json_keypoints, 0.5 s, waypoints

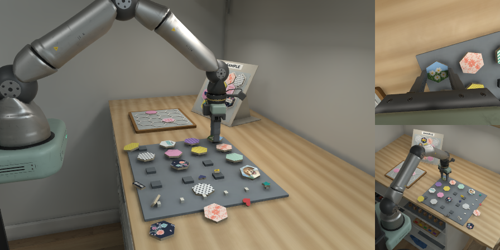R 644 -6 853, -1 0 -100, -20 -98 0, 49. Camera 264 -940 1230, 27 91 -32, 96 -29 0
{"arm": {"points": [645.1, -6.2, 973.4, 650.8, 27.7, 853.4, 637.2, -40.1, 853.5]}}

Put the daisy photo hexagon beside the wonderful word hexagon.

{"arm": {"points": [609.1, 62.1, 1012.6, 614.1, 93.0, 892.5, 604.2, 30.6, 892.7]}}
